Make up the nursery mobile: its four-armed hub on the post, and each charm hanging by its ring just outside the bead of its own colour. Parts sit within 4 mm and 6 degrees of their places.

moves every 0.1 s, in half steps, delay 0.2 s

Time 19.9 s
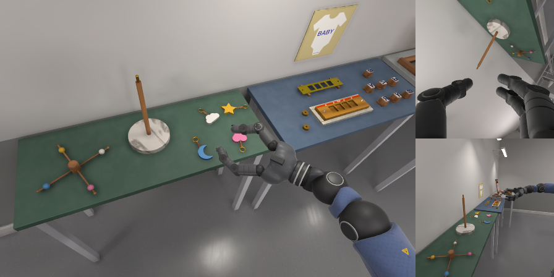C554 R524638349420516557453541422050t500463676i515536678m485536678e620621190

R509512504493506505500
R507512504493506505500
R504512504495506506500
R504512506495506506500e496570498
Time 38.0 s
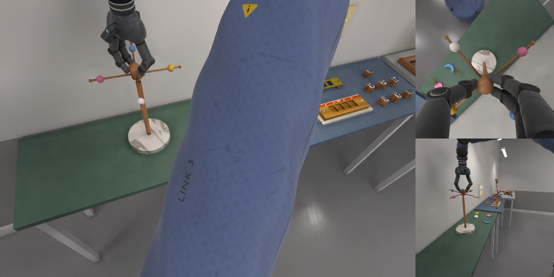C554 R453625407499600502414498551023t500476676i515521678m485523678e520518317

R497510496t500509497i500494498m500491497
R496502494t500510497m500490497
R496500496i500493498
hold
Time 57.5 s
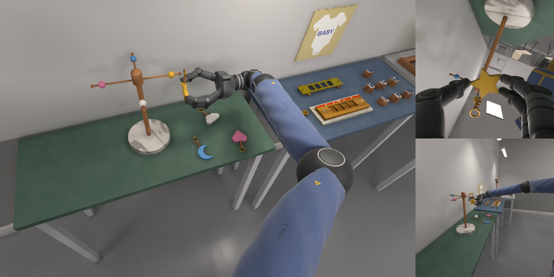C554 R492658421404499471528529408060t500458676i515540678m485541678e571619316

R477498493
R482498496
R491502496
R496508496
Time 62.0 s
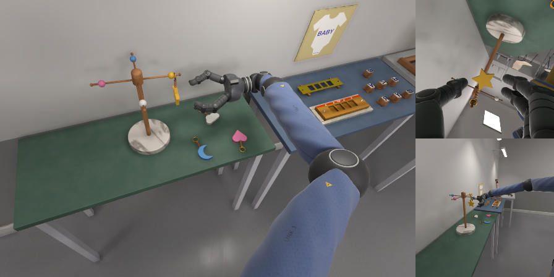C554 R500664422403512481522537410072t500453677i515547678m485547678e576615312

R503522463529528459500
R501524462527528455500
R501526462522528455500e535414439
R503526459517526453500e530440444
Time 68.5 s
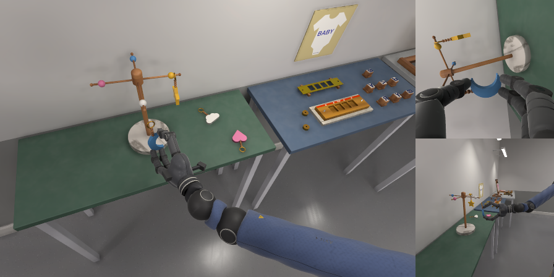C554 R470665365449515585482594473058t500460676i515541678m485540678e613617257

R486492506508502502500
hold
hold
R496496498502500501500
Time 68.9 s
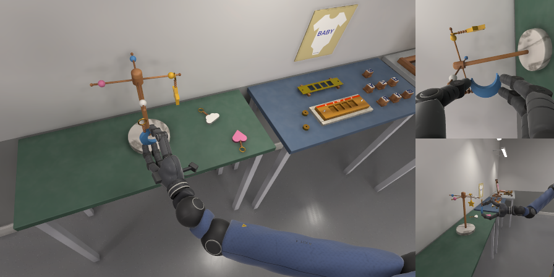C554 R466659365452503587479597485058t500460676i515541678m485540678e609626262

hold
hold
hold
R498498499
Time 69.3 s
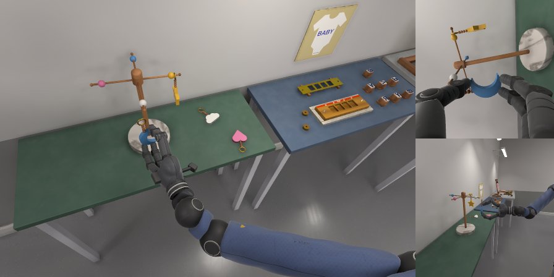C554 R465659365452502588478597486058t500460676i515541678m485540678e609627263

R501494503
R504490506
R505486512
R505482516
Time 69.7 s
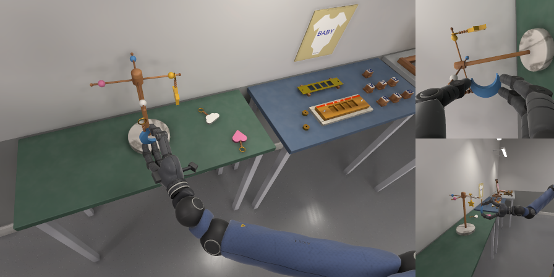C554 R466659365452502588478597486058t500460676i515541678m485540678e609627262

R503484521501500498500
R499488524
R494490526
R492494525e494490517
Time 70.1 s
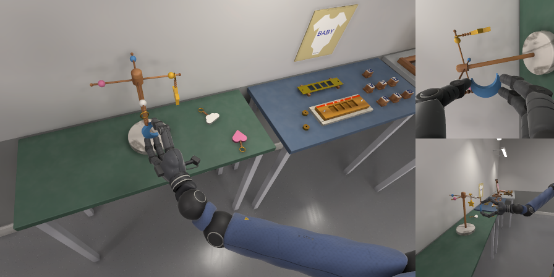C554 R467656370452502588479597486058t500460676i515541678m485540678e609623262

R493498519e496492512
R494498513e496498507
R501496507e502496496
R507496504e504492491
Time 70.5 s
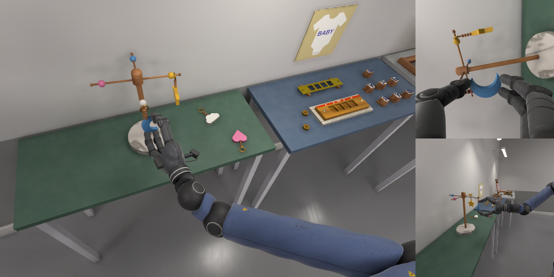C554 R466656375452502588479597486058t500460676i515541678m485540678e608622266

R506496501
R503498499500498500500
R505498503500494500500
R511498505500490500500
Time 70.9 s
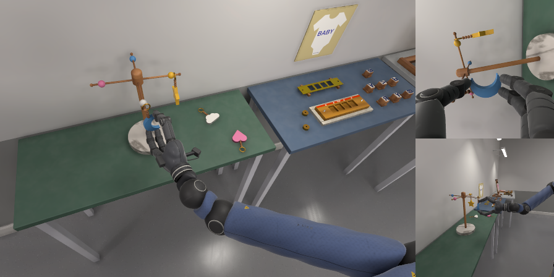C554 R468655376452502588479597486058t500460676i515541678m485540678e608621266

R519496512500484500500
R525496517500476500500
R535498524501470498500
R540498531501464498500e514458471
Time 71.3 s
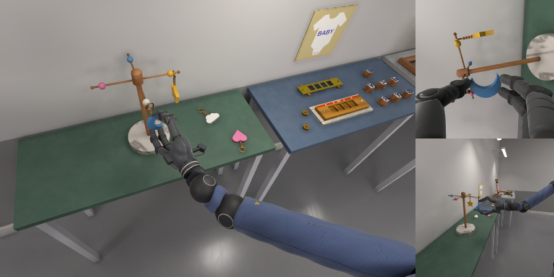C554 R471655378444501583480597485058t500460676i515541678m485540678e611617262

R541496538500460500500e508462488
R538496546498458499500e497474510
R535498551498456499500e488482532
R531496554500456500500e480486553
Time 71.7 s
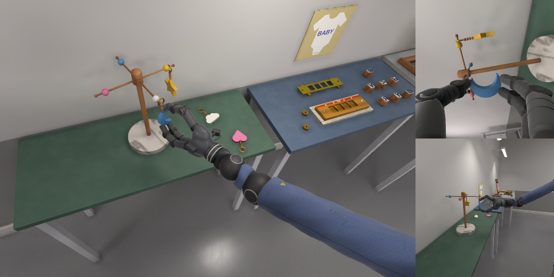C554 R479655385424501565484597480058t500460676i515541678m485540678e613609257

R526496555501458498500
R519494556501458498500
R512496557500458500500
R506496559500458500500
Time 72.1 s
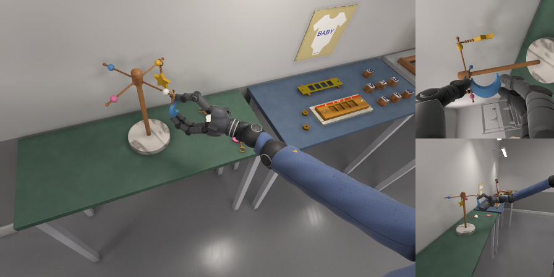C554 R486655396407501537492597476058t500460676i515541678m485540678e609605267

R501496556501460498500
R496498554500462500500
R491498545500468500500
R489498535500474500500
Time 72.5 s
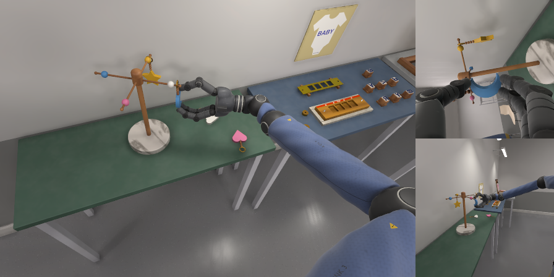C554 R488655409400502506500597475058t500460676i515541678m485540678e598609288

R490494524502482501500
R491498513502488501500
R495498506500494500500
R496496503500498500500
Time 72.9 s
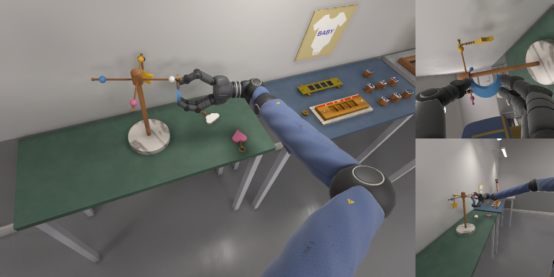C554 R487655416401502488504597475058t500460676i515541678m485540678e586615303

R496496500
hold
hold
hold
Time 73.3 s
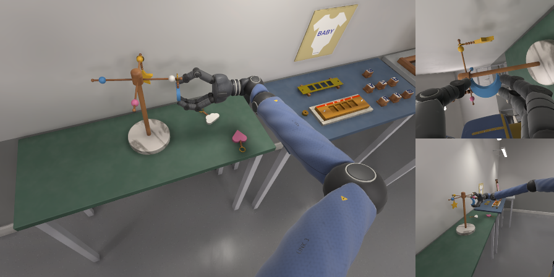C554 R487655417401502486505597476058t500460676i515541678m485540678e583617305

R498498495
R497500492499502502500
R497504492
R497508492498502499500
R498508495
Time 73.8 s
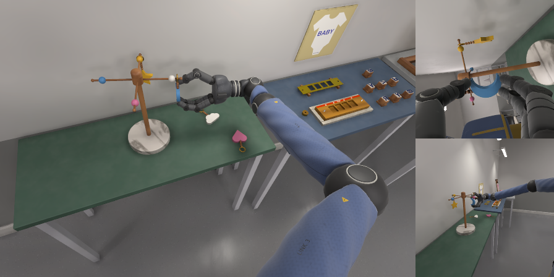C554 R487656416401501487504597475058t500460676i515541678m485540678e584617304

R497504496
R497502496
hold
hold
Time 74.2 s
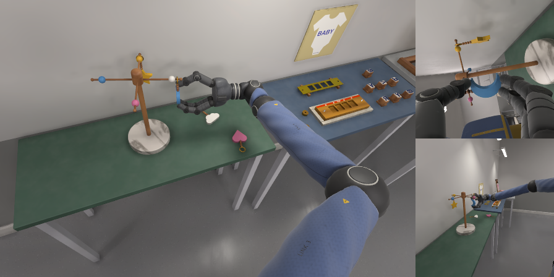C554 R487658415401501488504597474058t500460676i515541678m485540678e585618304

hold
hold
hold
hold
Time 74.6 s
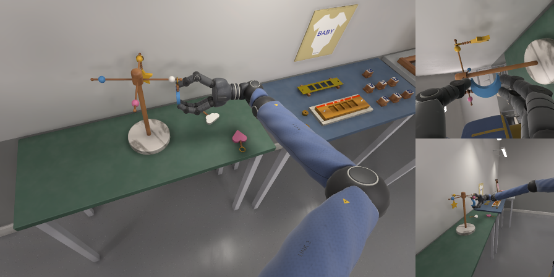C554 R487658415401501488504597474058t500460676i515541678m485540678e585618304

Rt500506499i500494499m500495499
Rt500501500i500499500m500499500
Rt500499500i500502500m500502500
Rt500498500i500503500m500503500
Rt500497500i500504500m500504500
Rt500492500i500507500m500507500
Rt500493500i500505500
Rm500504500
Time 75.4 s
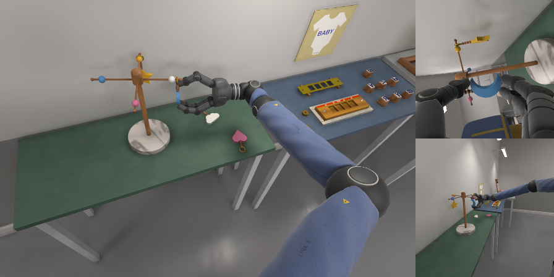C554 R487658415401501488504597474064t500457677i515544678m485543678e585618304

Rm500501500
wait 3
R503496499
R512496499497502496500
R521496497491506491500
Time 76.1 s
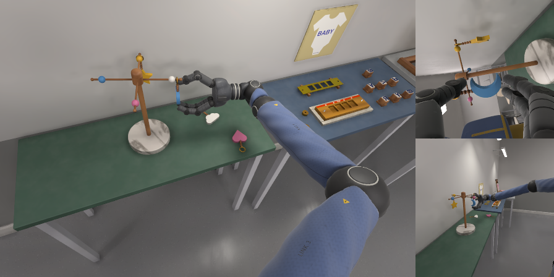C554 R487658415401501488504597474076t500450677i515548678m485548678e585618304

R526492493482514482500
R527490487471524472500
R524490483462534465500e551400443
R518492478457542465500e553418430
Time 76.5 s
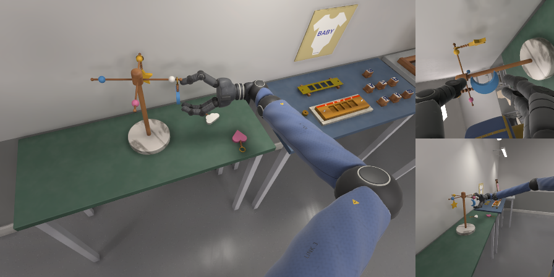C554 R491658415400507493509594467076t500450677i515548678m485548678e588611300

R511494474457550470500e549426424
R504494473461556476500e546442422
R500494473464558482500
R496492473468562488500
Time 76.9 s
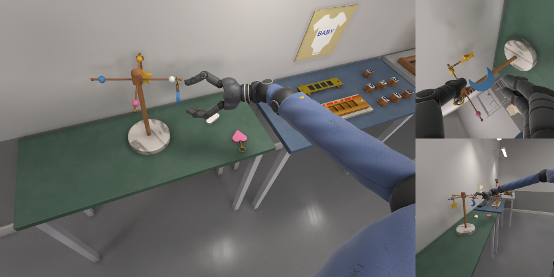C554 R496658411406530517513576436076t500450677i515548678m485548678e600592285

R491496473473564496500
R487496473478564504500e527504446
R484496474483564512500e517508462
R483498476489564517500
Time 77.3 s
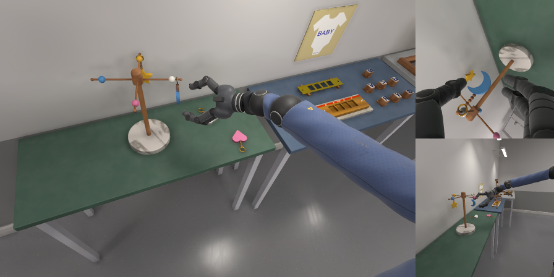C554 R496658406424545547484557419076t500450677i515548678m485548678e608587269

R481500475494562521500
R479498474499560529500
R475500474505558534500e502552505
R477502475511552537500e496562516
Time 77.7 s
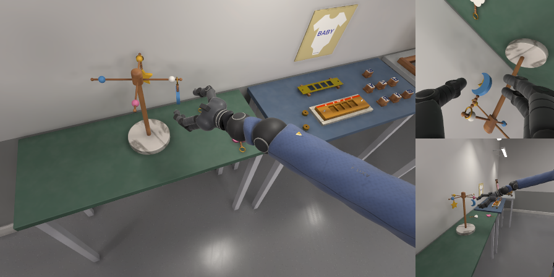C554 R493658401448543574441544432076t500450677i515548678m485548678e611590262

R478502478515544537500
R480504481516538535500
R482502487517530533500
R483504489519524530500
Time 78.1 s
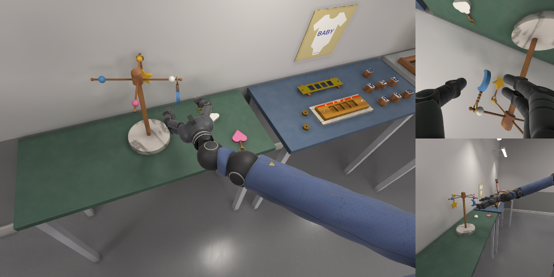C554 R489657397471528592411527464076t500450677i515548678m485548678e610603265

R487504491519522525500
R488504496518518522500e460598540
R492502503516512517500e466574532
R495502506513508511500
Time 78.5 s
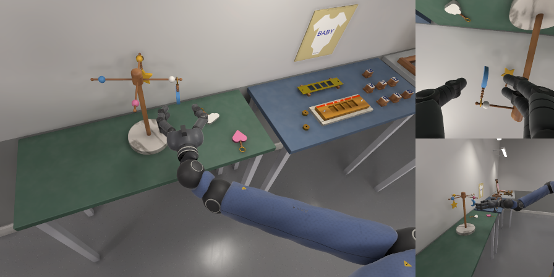C554 R486658394485513598402508484076t500450677i515548678m485548678e605623273

hold
hold
R498496499503502499500
hold
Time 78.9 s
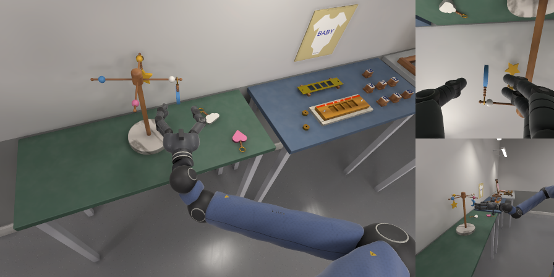C554 R485658395490505599400500490076t500450677i515548678m485548678e600633278

hold
R496498500t500501500i500499500m500499500
R495498502t500505500i500495500m500495500
R495496506
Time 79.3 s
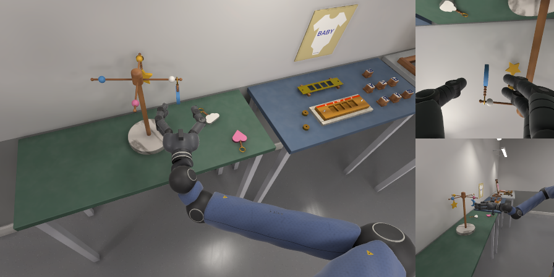C554 R485658395491504600400500491076t500450677i515548678m485548678e599635279

R494496513t500505500i500495500m500495500
R494496517500498500500t500505500i500495500m500495500
R494498517t500505500i500495500m500495500
R495498515t500505500i500495500m500495500
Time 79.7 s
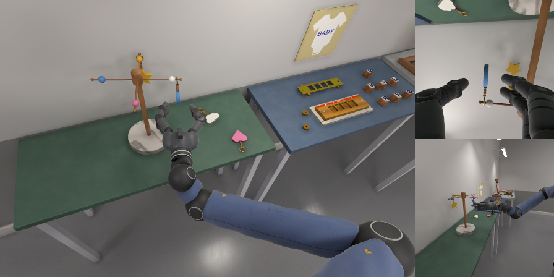C554 R485658397491504600400500491067t500455677i515544678m485544678e598635280

R494498517t500505500i500495500m500495500
R496498518t500505500i500495500m500495500e498486508
R496498516t500505500i500495500m500495500
R496496513t500505500i500494500m500495500
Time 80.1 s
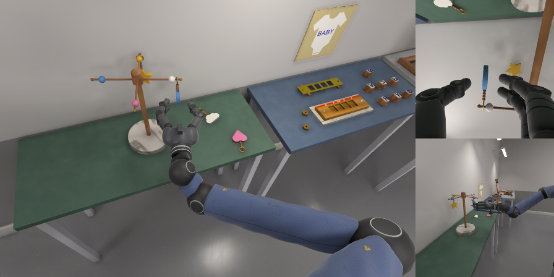C554 R484658401490504599400500490055t500461677i515538678m485538678e598633281

R496496512t500505500i500495500m500495500
R496498512t500505500i500495500m500495500
R496498509t500505500i500495500m500495500
R496498504t500505500i500495500m500495500
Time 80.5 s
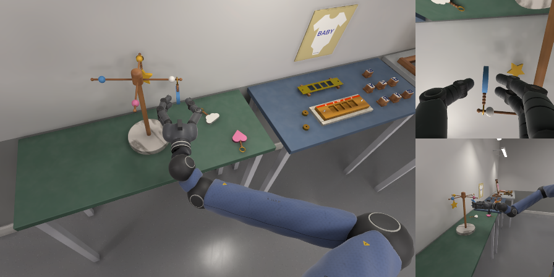C554 R484658405490504599400500490043t500467677i515532678m485532678e597632283

R496498503t500505500i500495500m500495500
Rt500505500i500495500m500495500
Rt500505500i500495500m500495500
Rt500505500i500495500m500495500
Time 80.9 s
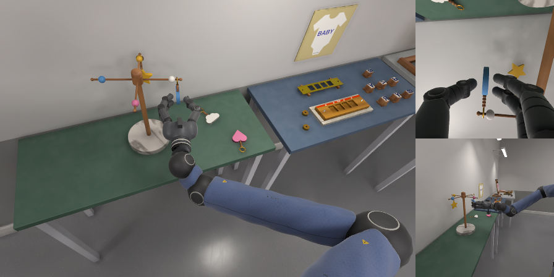C554 R484658406490504599400500490031t500473677i515526678m485526678e597631284

Rt500505500i500495500m500495500
Rt500505500i500495500m500495500
Rt500505500i500494500m500495500
Rt500505500i500494500m500495500
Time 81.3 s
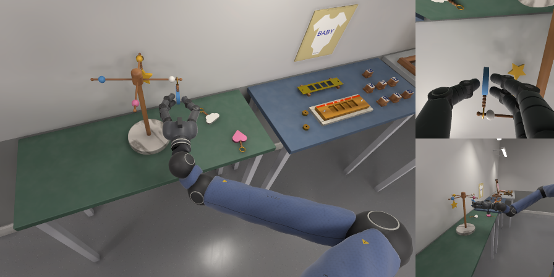C554 R484658406490504599401500490019t500479677i515520678m485521678e597631284

Rt500505500i500494500m500495500
Rt500500499i500499500m500498500
Rt500504498i500496498m500497498
Rt500509496i500493497m500493497
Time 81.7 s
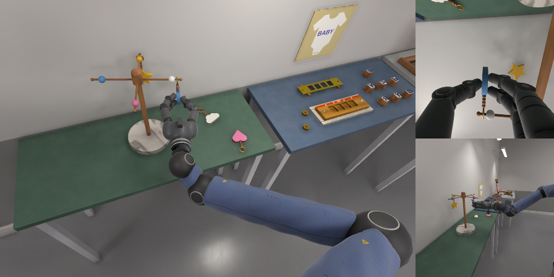C554 R484658406490504599401500490009t500484677i515515679m485516679e597631284

R496496498t500513495i500491496m500491496
R496490498
R500486500501498503500
R509486500
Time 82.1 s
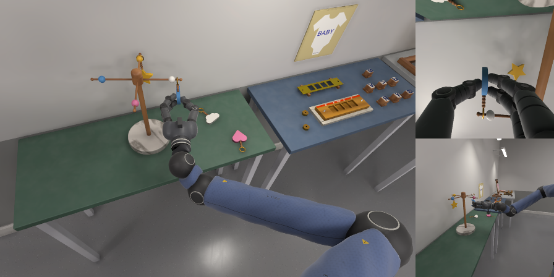C554 R484658406490504599400500490007t500485676i515514678m485515678e597631284

R521488499499498502500
R527490500e521474475
R521498497
R503524477
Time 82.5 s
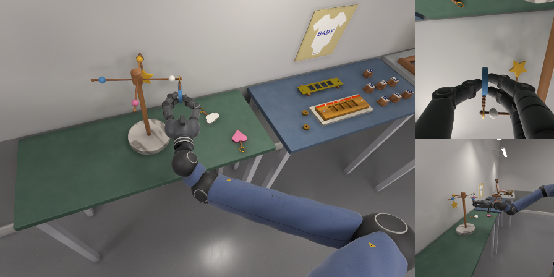C554 R486656407489504599401498489007t500485676i515514678m485515678e599629281

R479550452
R445552439500500500500e471568517
R416542440e449584539
R398528445e429598552
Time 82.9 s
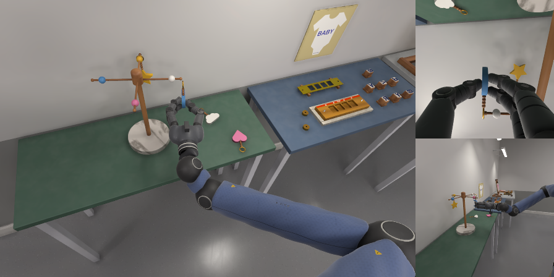C554 R487661402488504599401498488007t500485676i515514678m485515678e600632278

R390518447e414606556
R386506454e399606559
R385498463e387604560
R387490475e383594556
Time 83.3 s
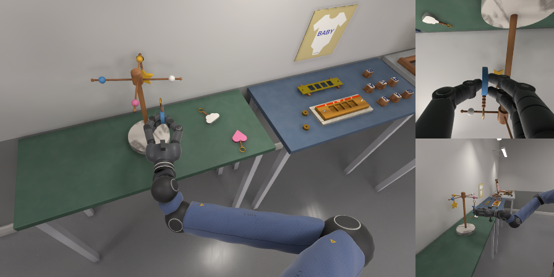C554 R468668390488505599401498488007t500485676i515514678m485515678e586651289

R392482484e382592544
R390476492e375606522
R388472500e366616505
R388466514e359618488
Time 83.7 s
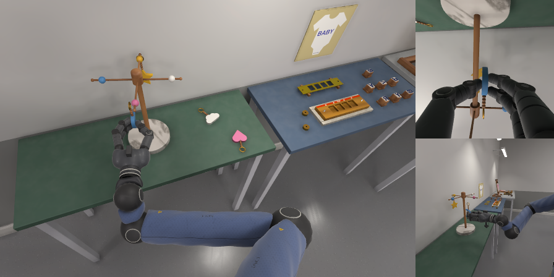C554 R444667385488504599401498488007t500485676i515514678m485515678e562672301

R390464528e352618469
R407466543e368602459
R429470552e393576460
R462480546e437544469
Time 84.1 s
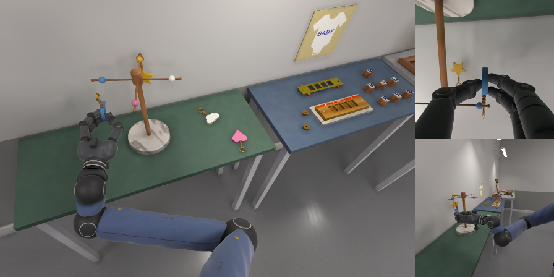C554 R420660389489505599401498489007t500485676i515514678m485515678e529698299

R491490531e483518480
R504494515502498501500e509504491
R502496505
hold
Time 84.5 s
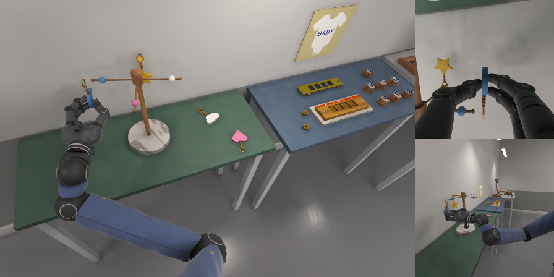C554 R411656398489504599401498489007t500485676i515514678m485515678e512710293

hold
hold
hold
R503496499
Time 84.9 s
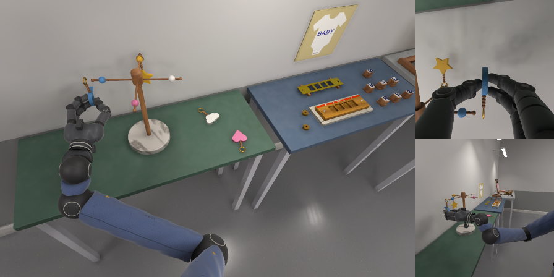C554 R412656399489504599401497489007t500485676i515514678m485515678e513710293

R509494500
R517494502
R521496502
R524498501
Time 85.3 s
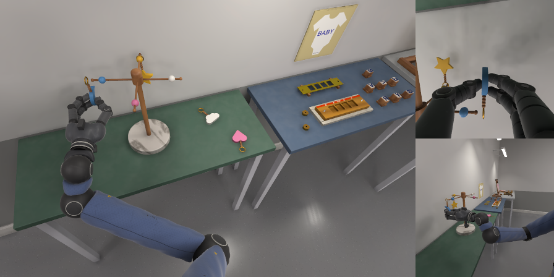C554 R413655400488504599401497489007t500485676i515514678m485515678e514710292

R522498500
R518498500
R512498499
R504498493
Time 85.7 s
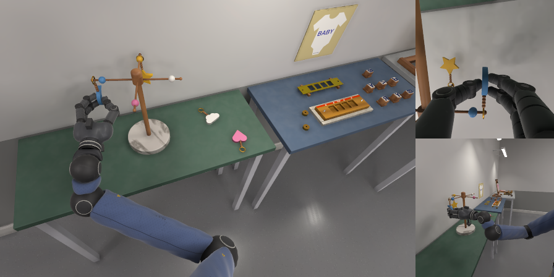C554 R419655400488504599401497489007t500485676i515514678m485515678e521709291

R499498488
R498498490
R499498493501498498500
R500496491501494498500
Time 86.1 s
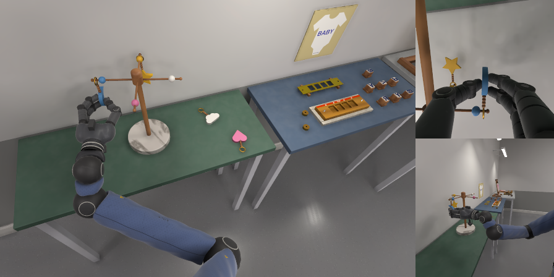C554 R420655399488504599401497488007t500485676i515514678m485515678e523709290

R504496488500490500500e562474497
R506496483500482500500
R509496478500476500500
R513496473500472500500
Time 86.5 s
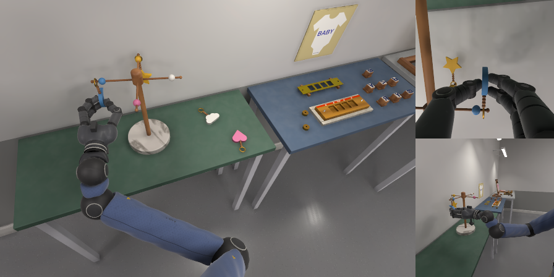C554 R421655397483504598401498483007t500485676i515514678m485515678e529707289

R514496471500468500500
R517496470500464500500e655398472
R520500470500462500500e645390469
R521500472500464500500e621398469
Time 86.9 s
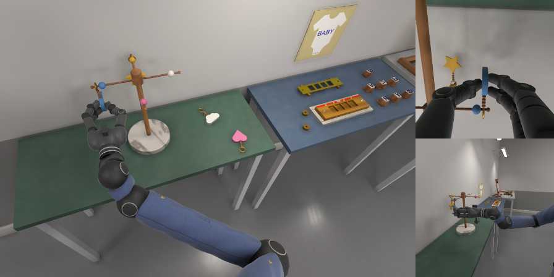C554 R424654392464503593407498464007t500485676i515514678m485515678e554694285

R521498477498468499500
R515498483498476499500
R510498489501482498500t500511496i500490496
R504498493501488498500
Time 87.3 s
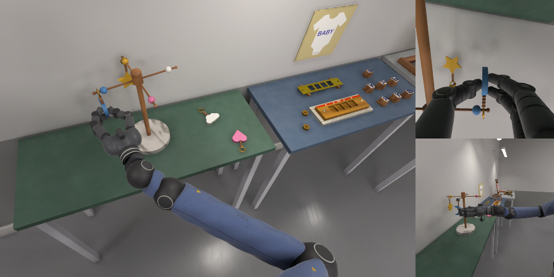C554 R428655386444504583417498444007t500485676i515514678m485515678e578676278

hold
hold
R498496499500498500500
hold
